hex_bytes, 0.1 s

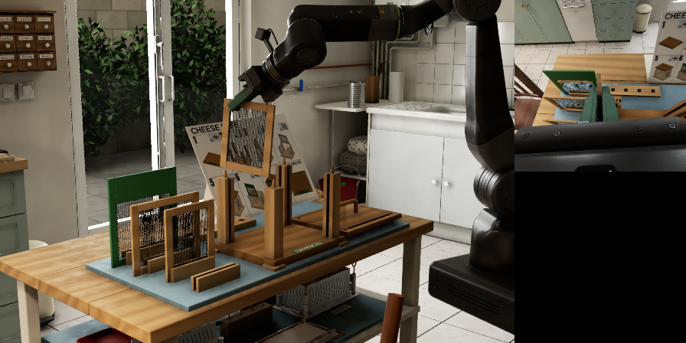R -48 165 1532, -67 60 45, 58 4 81, 5. Base. Camera 535, 0 20 98, 100 0 0

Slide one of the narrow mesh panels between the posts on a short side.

80F8558467807D283BFFF800800800
